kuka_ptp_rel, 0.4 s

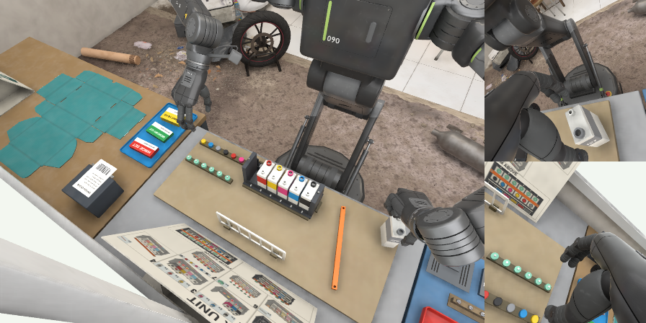R joints 111 71 -110 129 61 -67 66, 422 -273 203, 0 0 -100, 100 -1 0, 64, tips 15 7 124, 24 86 126, 7 86 126, -10 41 65, -21 39 60. L joints 84 50 -91 81 116 -106 -125, 405 300 124, 0 0 -100, 93 36 0, 78, tips 15 0 124, 24 -93 125, 6 -93 125, -10 -40 66, -22 -39 60. Torso joints 324. Base. Camera 787 156 772, -44 -35 -83, -53 84 -8

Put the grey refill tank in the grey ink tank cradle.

L: PTP_REL {A1 -3.56, A2 -0.64, A3 -0.37, A4 -1.27, A5 -2.26, A6 2.86, A7 -2.04}
L: GRIP(49.1)
L: SET_thumb({thumb_x 0.0, thumb_y -16.5, thumb_z 0.1})
L: SET_index({index_x 0.0, index_y 12.2, index_z 0.1})
L: SET_middle({middle_x 0.0, middle_y 15.8, middle_z 0.0})
